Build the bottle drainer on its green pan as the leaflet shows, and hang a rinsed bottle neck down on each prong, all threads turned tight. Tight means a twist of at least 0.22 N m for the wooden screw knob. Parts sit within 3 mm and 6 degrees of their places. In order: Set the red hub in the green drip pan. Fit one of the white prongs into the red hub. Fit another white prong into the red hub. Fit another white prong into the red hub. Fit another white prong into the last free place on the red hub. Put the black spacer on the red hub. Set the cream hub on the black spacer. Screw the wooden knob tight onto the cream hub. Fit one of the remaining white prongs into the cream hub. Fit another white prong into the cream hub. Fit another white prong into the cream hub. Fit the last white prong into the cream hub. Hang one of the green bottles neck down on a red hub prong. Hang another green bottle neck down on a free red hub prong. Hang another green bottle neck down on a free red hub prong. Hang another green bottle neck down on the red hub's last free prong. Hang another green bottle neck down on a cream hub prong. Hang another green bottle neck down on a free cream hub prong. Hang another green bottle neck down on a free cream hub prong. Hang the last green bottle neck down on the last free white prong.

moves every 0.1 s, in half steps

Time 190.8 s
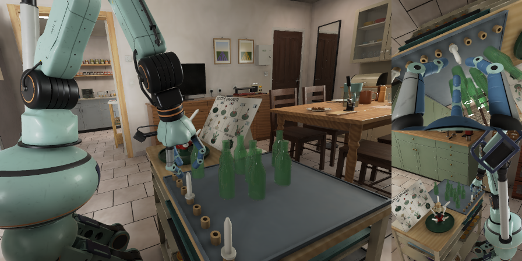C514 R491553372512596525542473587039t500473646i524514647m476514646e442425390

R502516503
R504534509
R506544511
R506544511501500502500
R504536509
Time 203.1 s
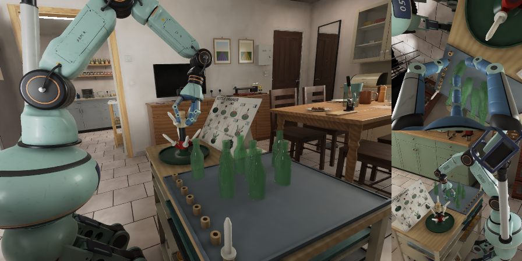C514 R489535440471593478592534519039t500473647i524514647m476514647e441426431

B497494500
B494489500
B491484500
B489480500
B487476500
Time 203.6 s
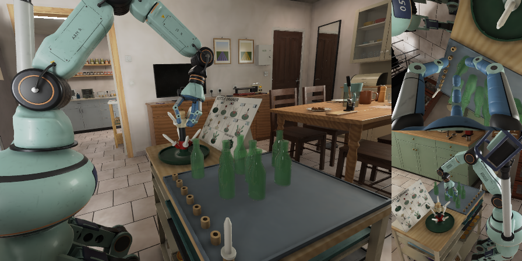C514 R491535431471593478592534519039t500473647i524514647m476514647e442426423

B486472500
B484469501
B483467501
B481465500
B481465500
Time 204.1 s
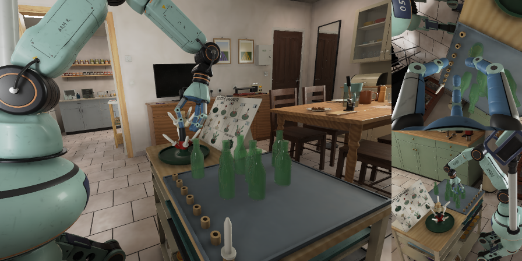C514 R495535411471593478592534520039t500473647i524514647m476514647e446426404

B481464500
B481463500
B481465500
B482467501
B483469501
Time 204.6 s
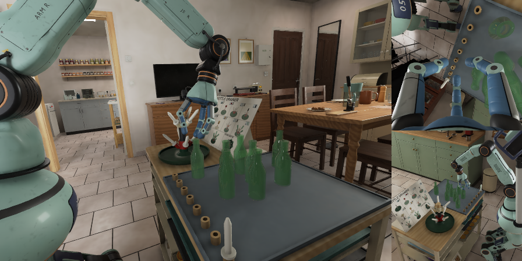C514 R498535389471593478592534520039t500473647i524514647m476514647e450426382

B485472500
R501500502 B487474500
B489478500
B491483500
B493488500
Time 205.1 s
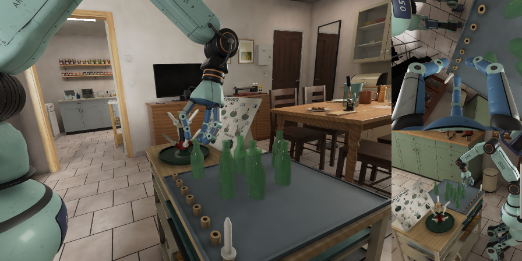C514 R501535376471593478592534520039t500473647i524514647m476514647e452426367

B496492500
hold
hold
hold
hold
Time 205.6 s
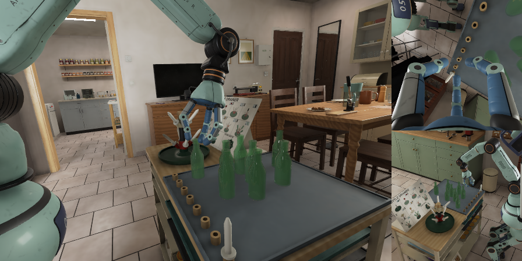C514 R501535375471593478592534520039t500473647i524514647m476514647e453426365

hold
hold
hold
R504504482503502500500
R510510460507504500500
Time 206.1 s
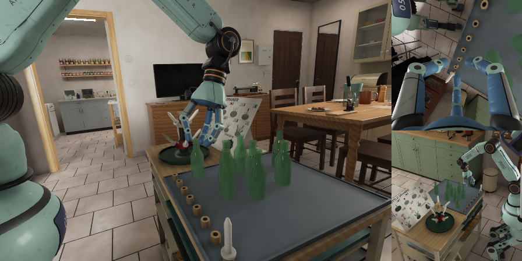C514 R502535372471593480592533519039t500473647i524514647m476514647e453426364

R516518438515506494500
R517522422519506486500
R517526412520506480500
R517528412518506477500
R518528411514506475500
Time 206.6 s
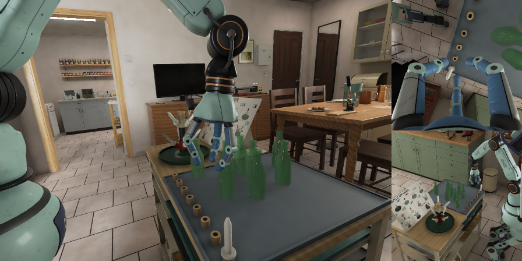C514 R507543350485599498597515518039t500473647i524514647m476514647e452423353

R519528413509506476500
R518530414503506478500
R517530420498504481500
R514526435497504490500
R511524452499504498500
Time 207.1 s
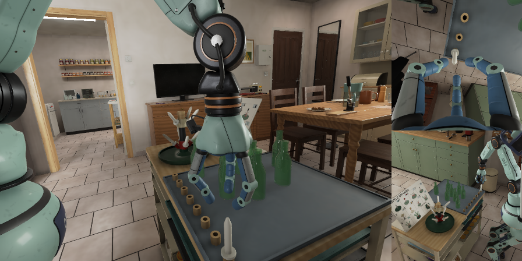C514 R512550329500600500599500514039t500473647i524514647m476514647e455423343

R507522472
R503522490498502501500
R500512500
hold
hold
hold
